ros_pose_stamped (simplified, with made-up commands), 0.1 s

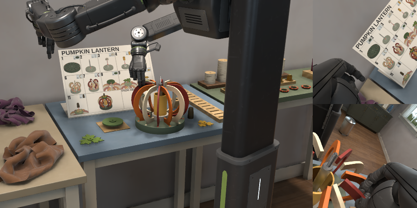R 407 33 971, -3 -3 -100, -72 70 0, 1, tips 13 33 105, 20 48 105, 6 47 105, -9 36 47, -18 36 42. L 574 334 1110, 0 0 -100, -82 57 0, 45, tips 13 0 104, 13 -79 105, 6 -37 62, -8 -34 55, -18 -32 50. Base. Camera -823 1020 1472, 71 -61 -35, -65 -76 1
right_pose: {position: {x: 0.4065, y: 0.0331, z: 0.9706}, orientation: {x: 0.388, y: -0.921, z: 0.008, w: 0.022}}
right_gripper: {position: 0.0014}
right_thumb: {thumb_x: 0.0131, thumb_y: 0.0332, thumb_z: 0.1047}
right_index: {index_x: 0.0199, index_y: 0.0477, index_z: 0.1049}
right_middle: {middle_x: 0.0059, middle_y: 0.0468, middle_z: 0.1051}
right_ring: {ring_x: -0.0086, ring_y: 0.0358, ring_z: 0.0471}
right_little: {little_x: -0.0185, little_y: 0.0355, little_z: 0.0425}
left_pose: {position: {x: 0.5738, y: 0.3344, z: 1.1104}, orientation: {x: 0.462, y: -0.887, z: 0.002, w: 0.000}}
left_gripper: {position: 0.0454}
left_thumb: {thumb_x: 0.0130, thumb_y: 0.0004, thumb_z: 0.1044}
left_index: {index_x: 0.0126, index_y: -0.0786, index_z: 0.1055}
left_middle: {middle_x: 0.0056, middle_y: -0.0366, middle_z: 0.0625}
left_ring: {ring_x: -0.0080, ring_y: -0.0337, ring_z: 0.0553}
left_little: {little_x: -0.0177, little_y: -0.0324, little_z: 0.0496}
base: {forward: 0.0000, left: 0.0000, turn_left: 0.000}

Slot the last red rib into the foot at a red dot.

right_pose: {position: {x: 0.4038, y: 0.0312, z: 0.9682}, orientation: {x: 0.388, y: -0.921, z: 0.008, w: 0.022}}
right_gripper: {position: 0.0000}
right_thumb: {thumb_x: 0.0134, thumb_y: 0.0460, thumb_z: 0.1003}
right_index: {index_x: 0.0191, index_y: 0.0418, index_z: 0.1025}
right_middle: {middle_x: 0.0048, middle_y: 0.0398, middle_z: 0.1020}
right_ring: {ring_x: -0.0089, ring_y: 0.0352, ring_z: 0.0470}
right_little: {little_x: -0.0180, little_y: 0.0351, little_z: 0.0428}
left_pose: {position: {x: 0.5739, y: 0.3343, z: 1.1105}, orientation: {x: 0.462, y: -0.887, z: 0.002, w: 0.000}}
left_gripper: {position: 0.0457}
left_thumb: {thumb_x: 0.0130, thumb_y: 0.0003, thumb_z: 0.1045}
left_index: {index_x: 0.0126, index_y: -0.0785, index_z: 0.1054}
left_middle: {middle_x: 0.0056, middle_y: -0.0366, middle_z: 0.0626}
left_ring: {ring_x: -0.0080, ring_y: -0.0336, ring_z: 0.0554}
left_little: {little_x: -0.0173, little_y: -0.0325, little_z: 0.0488}
